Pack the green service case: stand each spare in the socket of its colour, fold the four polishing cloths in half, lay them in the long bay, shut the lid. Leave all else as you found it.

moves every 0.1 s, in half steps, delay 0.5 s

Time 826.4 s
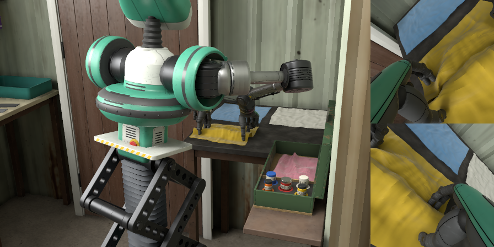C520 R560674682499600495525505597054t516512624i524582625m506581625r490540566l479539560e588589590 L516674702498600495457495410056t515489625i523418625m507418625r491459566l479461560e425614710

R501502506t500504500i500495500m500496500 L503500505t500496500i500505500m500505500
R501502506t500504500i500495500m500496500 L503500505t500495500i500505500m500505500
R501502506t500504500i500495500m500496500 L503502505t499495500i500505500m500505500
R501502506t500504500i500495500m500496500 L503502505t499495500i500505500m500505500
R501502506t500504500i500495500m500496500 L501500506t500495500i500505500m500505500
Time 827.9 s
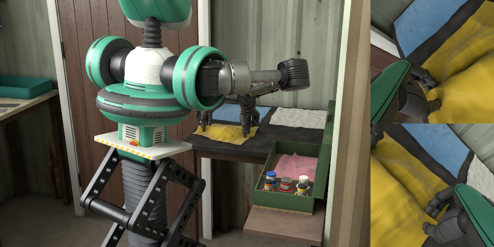C520 R561674687499600494525507597015t515531624i524561626m506561625r490540566l479539560e586589595 L519674707496599490457489411013t515468625i523441626m507439626r491459566l479461560e427613710

Rt499503499i500494498m500494500 L501502504t501494498m499507499
Rm500494499 Lt502485496i498505498m499505497
R500504500t501515496i498495498m500496497r500500499l500500499 Lt503472490i496510496m499509494r500500497l500500498
Rt502527491i497491497m499492494r500500497l500500498 Lt505461483i495515493m499513491l501500497
Rt504537484i495486494m498487491l500500497 Lt505460481i495516492m499515491r499500497
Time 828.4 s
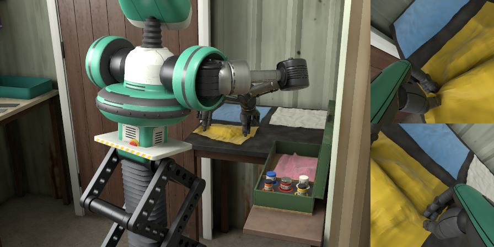C520 R562674689499600494525507596003t516535626i524552626m506554626r490540566l479539560e586589597 L520674708496599490457489411003t514465626i524448626m507447626r491459566l479461560e427613710

Rt504535483i495487494m498485491r500500497 Li496516492r499500497l501499497
Ri495486493r500500497l501500497 Lr500500497
Ri495486493r500500497 Lr500500497l500500498
Rr500500497l501501498 Li495515493r500499497l500500498
Rr500500497l500500498 Ll500500498
